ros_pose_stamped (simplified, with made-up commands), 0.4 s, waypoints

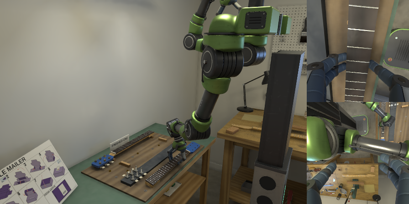R 222 -275 1746, -17 4 -98, 99 0 -17, 90, tips 0 -54 146, 12 53 147, -12 53 147. L 440 -112 904, 23 0 -97, -97 0 -23, 39, tips 0 28 145, 12 -28 146, -12 -28 146. Base. Camera -210 1103 1672, 54 -80 -27, -83 -56 1
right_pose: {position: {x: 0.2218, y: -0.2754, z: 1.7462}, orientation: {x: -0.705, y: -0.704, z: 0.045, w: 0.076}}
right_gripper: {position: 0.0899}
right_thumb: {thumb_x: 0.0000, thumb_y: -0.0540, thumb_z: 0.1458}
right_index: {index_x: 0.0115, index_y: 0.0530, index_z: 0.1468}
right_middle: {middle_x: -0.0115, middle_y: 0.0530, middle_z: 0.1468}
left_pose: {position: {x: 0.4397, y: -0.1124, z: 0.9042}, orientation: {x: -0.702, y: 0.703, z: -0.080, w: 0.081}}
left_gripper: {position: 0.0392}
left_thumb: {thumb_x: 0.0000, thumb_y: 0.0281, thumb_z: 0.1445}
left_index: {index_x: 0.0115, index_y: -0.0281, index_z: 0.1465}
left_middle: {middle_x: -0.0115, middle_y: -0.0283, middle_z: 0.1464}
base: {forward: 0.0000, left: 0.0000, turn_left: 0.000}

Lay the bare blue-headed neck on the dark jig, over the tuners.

right_pose: {position: {x: 0.2217, y: -0.2752, z: 1.7462}, orientation: {x: -0.704, y: -0.704, z: 0.046, w: 0.077}}
right_gripper: {position: 0.0901}
right_thumb: {thumb_x: 0.0000, thumb_y: -0.0543, thumb_z: 0.1458}
right_index: {index_x: 0.0115, index_y: 0.0526, index_z: 0.1468}
right_middle: {middle_x: -0.0115, middle_y: 0.0526, middle_z: 0.1468}
left_pose: {position: {x: 0.4404, y: -0.1120, z: 0.9182}, orientation: {x: -0.702, y: 0.704, z: -0.077, w: 0.080}}
left_gripper: {position: 0.0247}
left_thumb: {thumb_x: 0.0000, thumb_y: 0.0055, thumb_z: 0.1372}
left_index: {index_x: 0.0115, index_y: -0.0091, index_z: 0.1414}
left_middle: {middle_x: -0.0115, middle_y: -0.0094, middle_z: 0.1413}
base: {forward: -0.0002, left: 0.0002, turn_left: 0.000}
